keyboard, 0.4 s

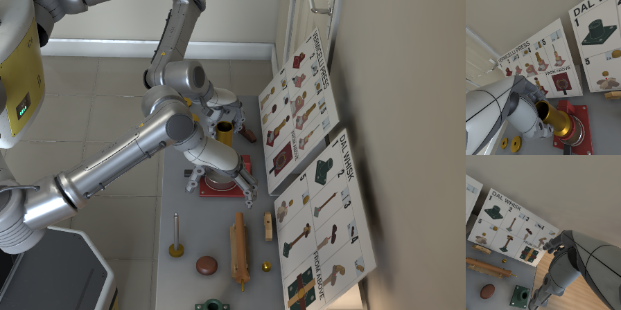R 26 1055 1034, 0 100 0, 99 0 -17, 104, tips 9 -10 133, 25 112 135, 7 113 135, -11 113 131. L 38 1217 1404, 0 100 1, -81 0 -58, 41, tips 14 -21 134, 26 -78 136, 7 -78 136, -11 -43 71. Camera 1397, 3 68 73, 100 -5 0

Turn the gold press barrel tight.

L> e42 x18 thumb 2 -20 -6 index -1 12 -3 middle -1 11 -4 ring 0 0 -5
